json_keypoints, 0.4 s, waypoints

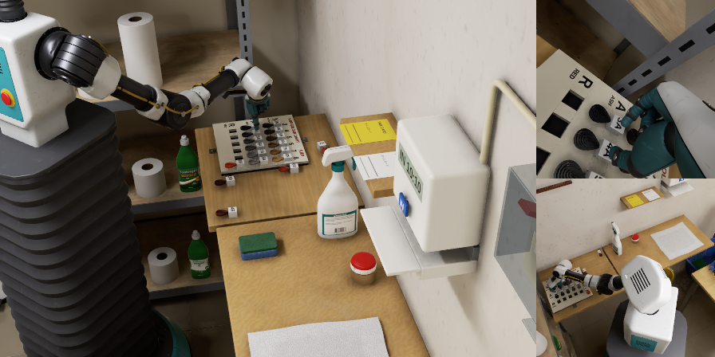R 618 -216 871, 4 -4 -100, 74 68 0, 16, tips 15 25 124, 15 68 125, 6 43 68, -10 40 59, -22 41 52. Base. Camera -986 -1447 2092, 65 49 -58, 57 -82 -5
{"arm": {"points": [614.3, -210.9, 990.6, 605.2, -228.2, 870.9, 631.8, -203.9, 870.8], "thumb": [14.9, 24.9, 124.1], "index": [15.2, 68.4, 125.2], "middle": [6.2, 43.4, 67.6], "ring": [-9.8, 39.9, 59.2], "little": [-21.9, 40.5, 52.4]}, "base": [0.0, 0.0, 0.000]}

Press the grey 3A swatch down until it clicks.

{"arm": {"points": [615.8, -213.4, 961.1, 597.8, -230.1, 842.2, 625.0, -204.8, 840.4], "thumb": [15.0, 24.7, 124.1], "index": [14.9, 68.5, 125.2], "middle": [6.2, 43.8, 73.5], "ring": [-9.9, 40.3, 63.2], "little": [-20.9, 39.5, 58.4]}, "base": [0.0, 0.2, 0.000]}
